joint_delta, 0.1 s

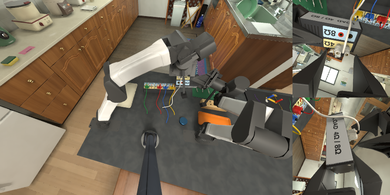R joints -17 -20 159 -67 12 77, 307 -191 221, 48 88 7, -48 20 85, 40. L joints 68 32 38 76 124 56, 300 -123 260, 69 -22 -69, 11 97 -20, 62. Camera -92 9 631, 53 7 -85, 13 -99 0

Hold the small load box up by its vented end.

R500500500500500500490 L511500482501482415505
